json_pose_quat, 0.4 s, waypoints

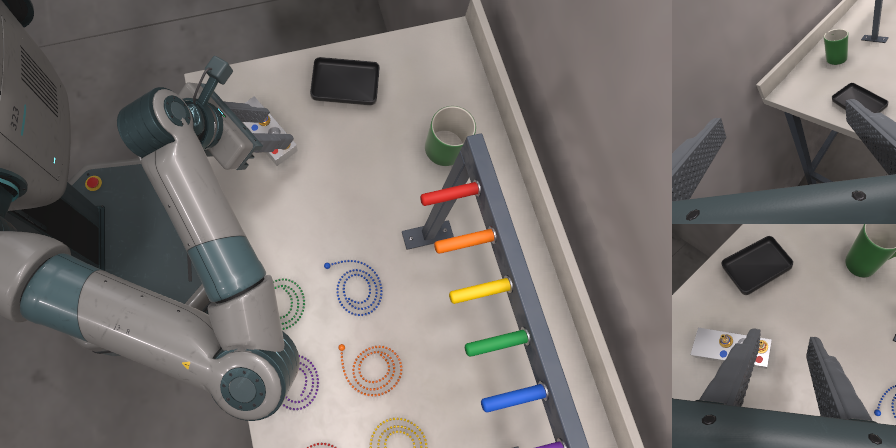R 495 -72 181, 50 32 -81, 56 -83 1, 50. L 565 404 283, 67 -59 -45, -69 -72 -9, 128. Camera 545 -511 1051, 4 29 -95, 99 -12 0
{"right": {"position": [0.495, -0.072, 0.181], "rotation": [0.085, -0.909, -0.278, -0.299], "gripper": 0.050}, "left": {"position": [0.565, 0.404, 0.283], "rotation": [0.159, 0.782, -0.340, 0.498], "gripper": 0.128}}

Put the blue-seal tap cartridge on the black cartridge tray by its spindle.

{"right": {"position": [0.463, 0.011, 0.120], "rotation": [0.083, -0.916, -0.269, -0.286]}, "left": {"position": [0.565, 0.404, 0.284], "rotation": [0.158, 0.782, -0.340, 0.498]}}
